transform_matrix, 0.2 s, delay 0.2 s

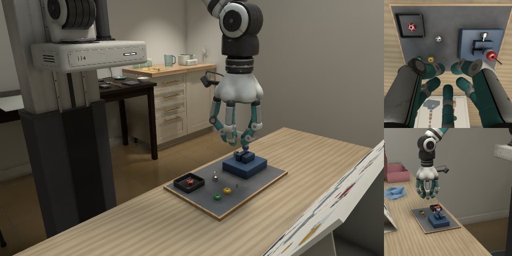R 664 27 132, 0 0 -100, 87 50 0, 28, tips 0 -22 147, 20 -7 147, 13 18 147, -13 18 147, -20 -6 147. Camera 976 -510 368, -60 73 -33, 77 64 -2
matrix: -0.497 0.868 -0.004 0.664 0.868 0.497 0.003 0.027 0.005 -0.002 -1.000 0.132; gripper: 0.028; thumb: 0.000 -0.022 0.147; index: 0.020 -0.007 0.147; middle: 0.013 0.018 0.147; ring: -0.013 0.018 0.147; little: -0.020 -0.006 0.147

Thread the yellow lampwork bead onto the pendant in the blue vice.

matrix: -0.497 0.868 -0.002 0.674 0.868 0.497 -0.001 -0.019 0.001 -0.002 -1.000 0.072; thumb: 0.000 -0.022 0.146; index: 0.021 -0.006 0.147; middle: 0.013 0.018 0.146
